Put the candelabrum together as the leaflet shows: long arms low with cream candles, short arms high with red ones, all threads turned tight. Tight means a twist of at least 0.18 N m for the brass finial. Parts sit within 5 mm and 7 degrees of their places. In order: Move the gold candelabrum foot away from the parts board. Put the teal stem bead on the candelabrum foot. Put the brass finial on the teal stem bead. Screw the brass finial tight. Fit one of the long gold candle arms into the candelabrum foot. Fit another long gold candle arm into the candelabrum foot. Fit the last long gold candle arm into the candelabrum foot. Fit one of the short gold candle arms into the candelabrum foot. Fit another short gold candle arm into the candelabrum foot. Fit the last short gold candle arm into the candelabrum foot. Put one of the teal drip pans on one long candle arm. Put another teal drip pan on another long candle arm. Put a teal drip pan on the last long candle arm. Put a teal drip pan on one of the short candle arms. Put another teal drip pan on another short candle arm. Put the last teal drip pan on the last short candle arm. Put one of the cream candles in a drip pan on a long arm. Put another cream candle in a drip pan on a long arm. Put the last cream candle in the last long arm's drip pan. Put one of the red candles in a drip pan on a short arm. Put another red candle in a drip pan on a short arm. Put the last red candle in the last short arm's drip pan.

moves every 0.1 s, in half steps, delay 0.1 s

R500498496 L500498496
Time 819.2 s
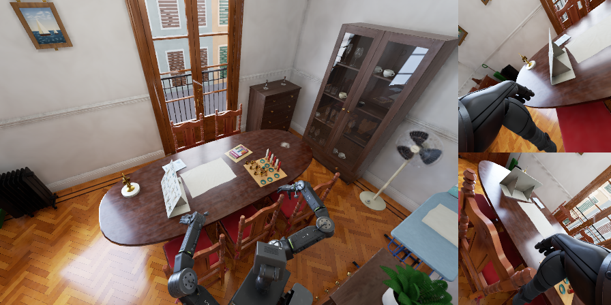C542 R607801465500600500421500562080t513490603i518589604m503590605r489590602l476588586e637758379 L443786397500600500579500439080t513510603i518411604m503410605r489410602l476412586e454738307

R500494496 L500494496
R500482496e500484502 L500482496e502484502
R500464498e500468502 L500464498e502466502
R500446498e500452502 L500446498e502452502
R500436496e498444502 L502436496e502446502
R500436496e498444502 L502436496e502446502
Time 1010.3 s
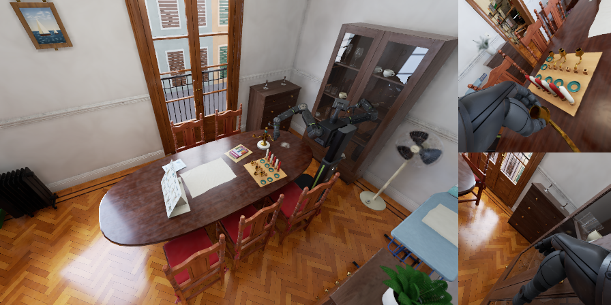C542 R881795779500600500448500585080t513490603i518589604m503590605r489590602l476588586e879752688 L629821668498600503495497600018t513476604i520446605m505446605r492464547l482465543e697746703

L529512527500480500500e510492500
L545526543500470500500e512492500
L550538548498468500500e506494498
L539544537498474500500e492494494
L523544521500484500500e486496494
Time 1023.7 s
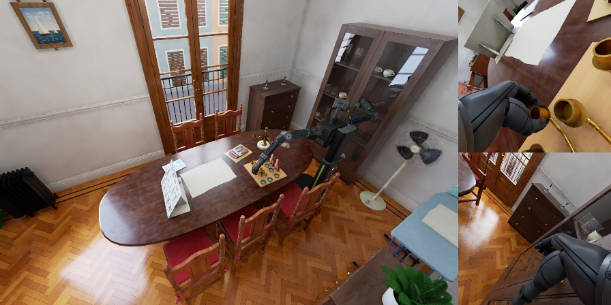C542 R881794778500600500448500585080t513490603i518589604m503590605r489590602l476588586e879752688 L573861580518598490595486528018t514477604i520445605m505446605r491465548l482466543e642775622

L500456500e500476514
L502468500r500499499l500499500e500480510
L502482500e500488504
Lt501481494i498508498m499509496r500499499e500494498
Lt501479493i498510497m499510496
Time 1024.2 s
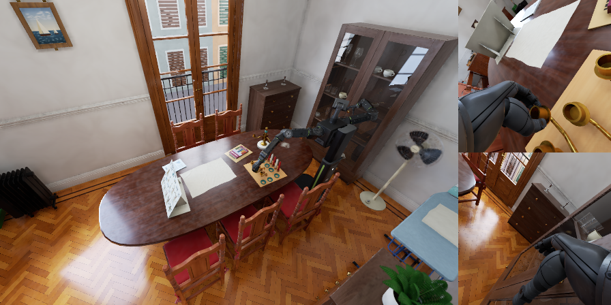C542 R881794779500600500448500585080t513490603i518589604m503590605r489590602l476588586e879752688 L573856580518598491595485528018t514477604i520445605m505446605r491464547l482465543e641772624

Lt501477491m499511495
Li499511496m500511495
L502486500
L502464502t500478492
L506436514500506498500
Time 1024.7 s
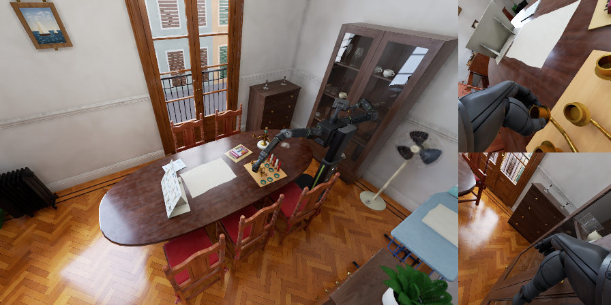C542 R881794779500600500448500585080t513490603i518589604m503590605r489590602l476588586e879752688 L573854580518598490595485528017t514476604i521446605m505446605r491464547l482465543e642770624

L511410534500514500500
L522400559500526500500
L533406587500538502500e535374529
L542420607500548500500e547374520
L546432620500554500500
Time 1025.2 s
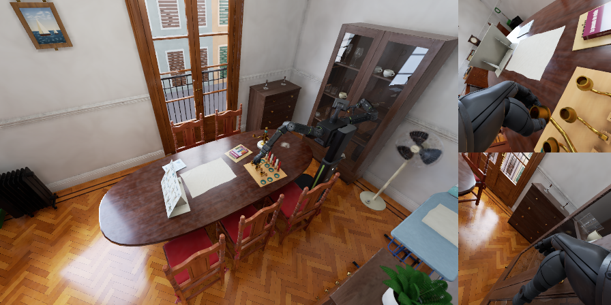C542 R881794779500600500448500586080t513490603i518589604m503590605r489590602l476588586e879752688 L578836593515598487599486509017t513476604i521446605m505446605r491464547l482465543e647748630

L548440626502556500500
L548444628502558500500
L548446630502558500500e554424516
L548446632502560500500e551434530
L548446630502558500500e549442542
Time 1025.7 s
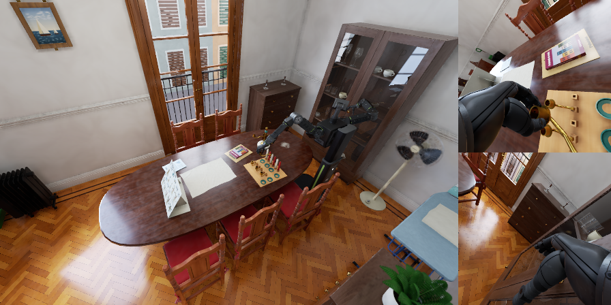C542 R881794779500600500448500585080t513490603i518589604m503590605r489590602l476588586e879752688 L587824620507598483594488469017t513476604i521446605m505446605r491464547l482465543e659729632

L548446630502558500500e546450556
L548446630504558500500e546458570
L548448630504560500500e543466583
L548448632504560500500e545472586
L548448630504558498500e545480588
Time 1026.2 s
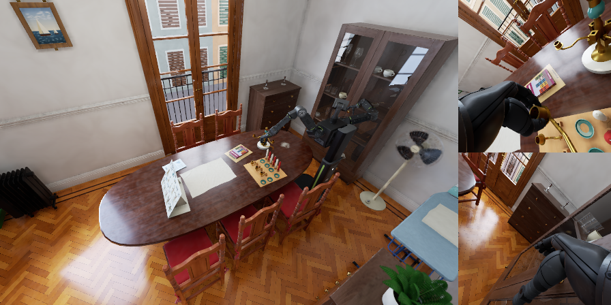C542 R881794779500600500448500586080t513490603i518589604m503590605r489590602l476588586e879751688 L597813647498598482573489433017t513476604i521446605m505446605r491464547l482465543e669720646

L548448630504558498500e545484578
L548448628504558498500e545490578
L546448630504560498500
L546448630504560498500
L546448628504560498500
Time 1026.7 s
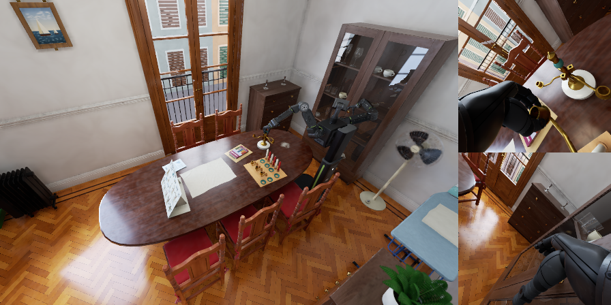C542 R881795779500600500448500585080t513490603i518589604m503590605r489590602l476588586e879751688 L606802674492599486539491408017t513476604i521446605m505446605r491464547l482465543e679717661

L548448628504558498500
L548450626504558498500
L548450626502558498500
L546448626504558498500e513506526
L546448628504558498500e505510526
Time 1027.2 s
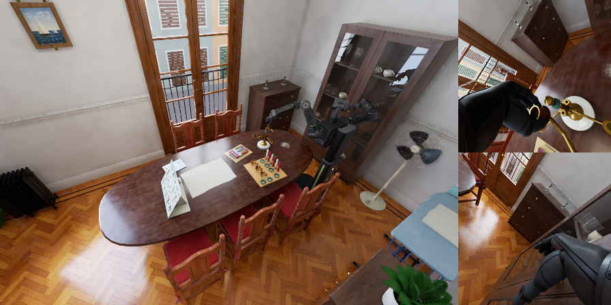C542 R881795779500600500448500585080t513490603i518589604m503590605r489590602l476588586e879752688 L616791701488599492499492400017t513476604i521446605m505446605r491464547l482465543e685717669

L546448626504558498500e497518528
L546450626504560498500e491526534
L546460628504560498500
L546476630504560498500
L544510624504556496500
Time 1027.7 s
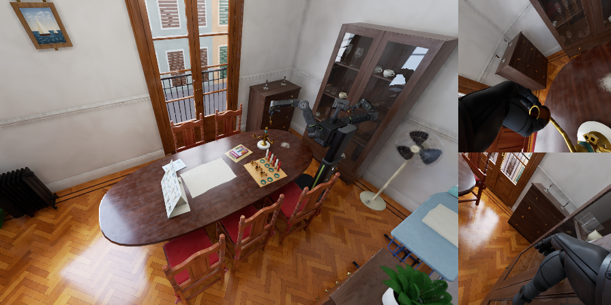C542 R881795779500600500448500585080t513490603i518589604m503590605r489590602l476588586e879752688 L626781728487599499457494410017t513476604i521446605m505446605r491464547l482465543e683723677

L540552609504550496500
L533592583502540498500
L522620555502526498500
L513636528502516498500
L506642510
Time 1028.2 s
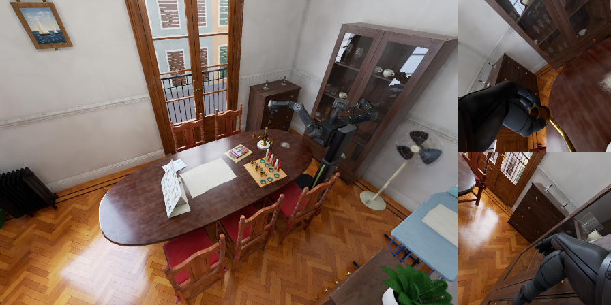C542 R881795779500600500448500585080t513490603i518589604m503590605r489590602l476588586e879752688 L632799746489599504435495424017t513476604i521446605m505446605r491464547l482465543e679738690

L502642500
L500636498
L500618496
L502590496
L502556496
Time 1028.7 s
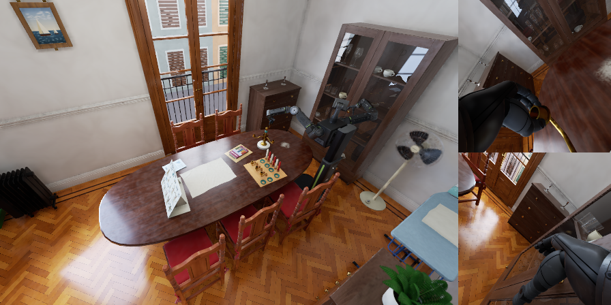C542 R881795779500600500448500585080t513490603i518589604m503590605r489590602l476588586e879752688 L632826746489599504434496425017t513476604i521446605m505446605r491464547l482465543e677751696

L500528496
L500510496
hold
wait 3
L500498496
L500496494
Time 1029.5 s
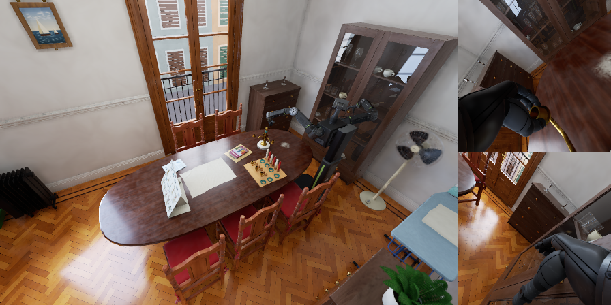C542 R881795779500600500448500585080t513490603i518589604m503590605r489590602l476588586e879752688 L632830746489599504434496425017t513476604i521446605m505446605r491464547l482465543e676753697

hold
hold
hold
L491504482500496502500
L483508465500492502500
L479510457502492500500
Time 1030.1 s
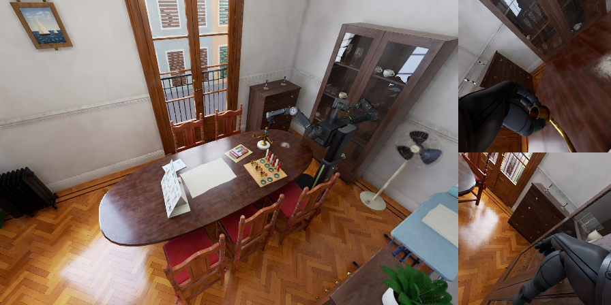C542 R881795779500600500448500585080t513490603i518589604m503590605r489590602l476588586e879752688 L632830744489599504435496424017t513476604i521446605m505446605r491464547l482465543e676752696

L481508459500494500500
L487506472
hold
hold
hold
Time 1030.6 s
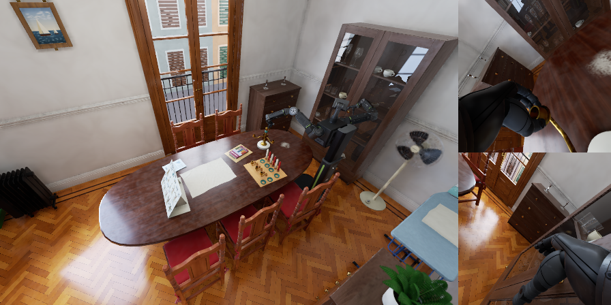C542 R881795779500600500448500585080t513490603i518589604m503590605r489590602l476588586e879752688 L629832739488599504437496422017t513476604i521446605m505446605r491464547l482465543e675751695

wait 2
L500500498502500498500
L502502498
L502506498
L500510498502500500500
L498512496504500498500
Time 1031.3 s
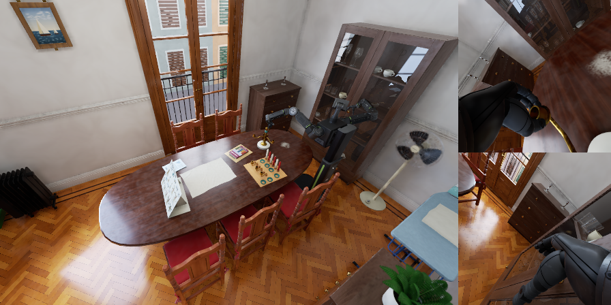C542 R881795779500600500448500585080t513490603i518589604m503590605r489590602l476588586e879752688 L629833739489599505437497422017t513476604i521446605m505446605r491464547l482465543e674751695

L498512496508500496500
hold
hold
hold
hold
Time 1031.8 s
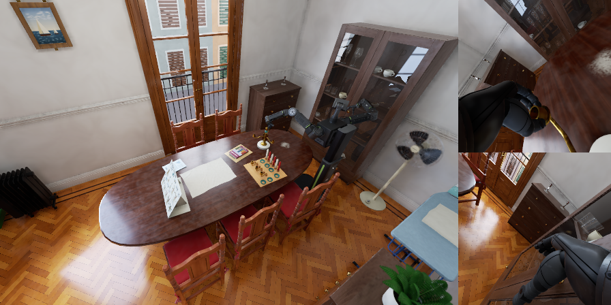C542 R881795779500600500448500585080t513490603i518589604m503590605r489590602l476588586e879752688 L629835739491599508437501422017t513476604i521446605m505446605r491464547l482465543e673752694

L500504496508500498500
L498510494514500496500
L498516494516500497500
L500516494t502477491i497511496m500511496e496516506
L502514498502500502500
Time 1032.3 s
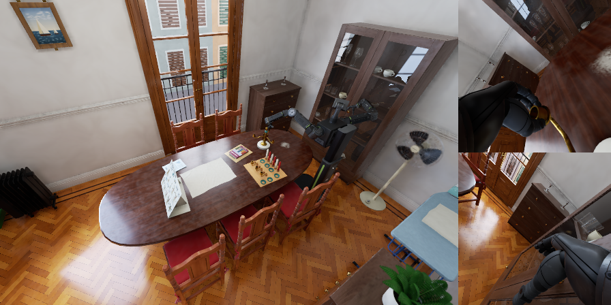C542 R881795779500600500448500585080t513490603i518589604m503590605r489590602l476588586e879752688 L629837738492599515437507422018t512476604i520446605m505446605r491464547l482465543e672754694

L504512502494500504500
L502508502492500504500
hold
hold
hold
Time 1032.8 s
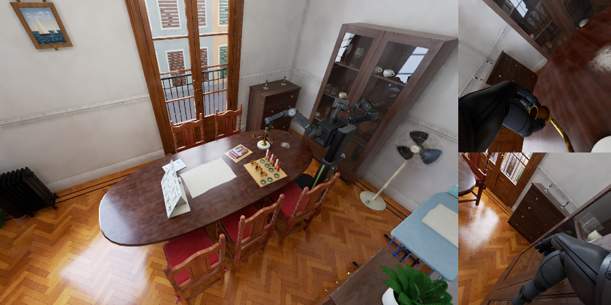C542 R881795779500600500448500585080t513490603i518589604m503590605r489590602l476588586e879751688 L629839739490599512437503422018t512476604i519445605m505445606r491464547l482465543e673756696

Lt502483495i499509498m500510496
Lt501494499i500503499m500503499
Lt500501500i500499500m500499500
Lt500501500m500499500
Lt500501500i499498500m500498500
Lt500502500i500498500m500498500
Lt500505500i500494500m500493499r500501501l500500501
Lt500508500i500492500m500492499r500502503l500501503
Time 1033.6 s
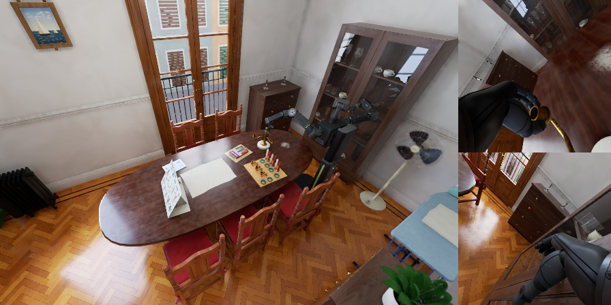C542 R881795779500600500448500585080t513490603i518589604m503590605r489590602l476588586e879751688 L629839739490599512437503422026t512480604i519441605m505441606r491465547l482465543e673756696

Lt500506500i500494500m500494499r500501505
Li500498500l501502504
L500496498r500500502
L500474496r500500502l500500502
L500452496l500500501
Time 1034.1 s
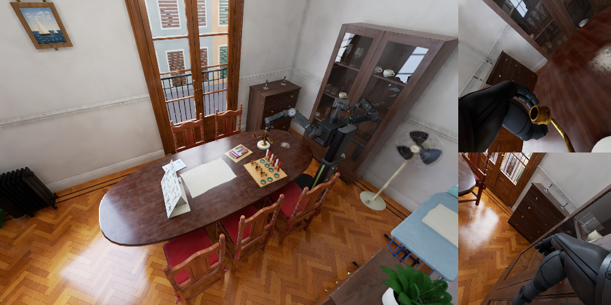C542 R881795779500600500448500585080t513490603i518589604m503590605r489590602l476588586e879751688 L629838739490599512437503422038t512486604i519436605m505435605r492466552l482467548e674755696

L500438496m500501500r500500502l500500502
L500442496r500500502
L498458498
L498478498r500500501
hold
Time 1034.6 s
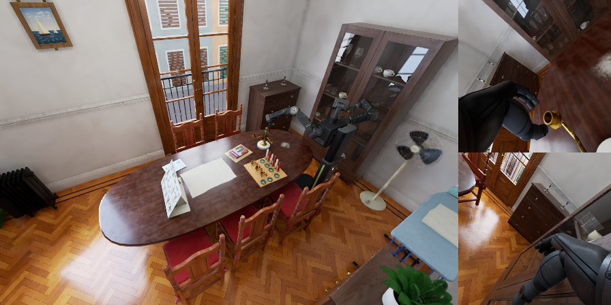C542 R881795779500600500448500585080t513490603i518589604m503590605r489590602l476588586e879751688 L629828739490599512437503422037t512486604i519436605m505436605r492466555l482467550e676749695

hold
hold
L500476498t501501500i501499500m500499500
L500450498
L500414498e516458487
L500386494500498500500i500499500e521442477
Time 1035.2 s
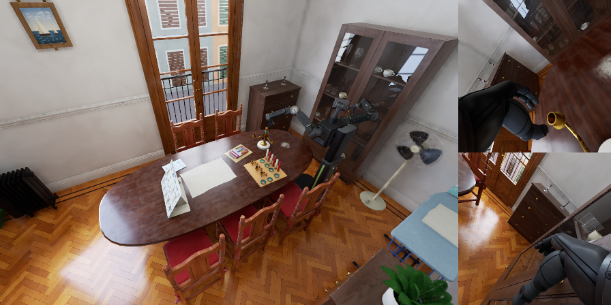C542 R881795779500600500448500585080t513490603i518589604m503590605r489590602l476588586e879751688 L629823739490599512437503422039t513487604i520435605m505435605r492466555l482467550e678746694

L496368486500494500500e517428461
L489364474498486500500e516424452
L476380447498468498500e512420440
L463406421498452498500e516426440
L451450394498436498500e518440447
